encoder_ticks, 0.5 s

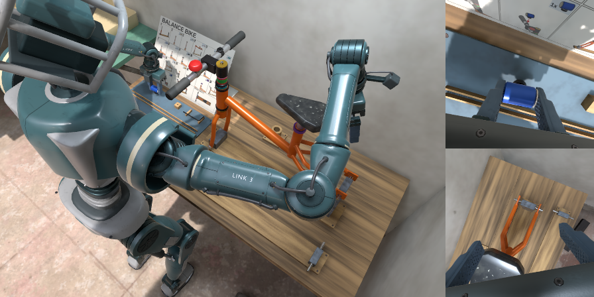R joints 120 78 -97 96 -100 106 70, 428 -509 486, 16 -26 -95, -84 -55 1, 110. L joints 67 37 -107 57 -88 58 26, 510 330 48, -5 1 -100, 8 -100 -1, 41. Torso joints 459. Base. Camera -185 -549 1106, 47 33 -82, 58 -81 0
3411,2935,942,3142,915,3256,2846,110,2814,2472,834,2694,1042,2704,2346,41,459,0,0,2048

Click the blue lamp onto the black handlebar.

3411,2936,942,3142,915,3256,2846,110,2914,2510,803,2847,1025,2766,2263,31,459,0,0,2048
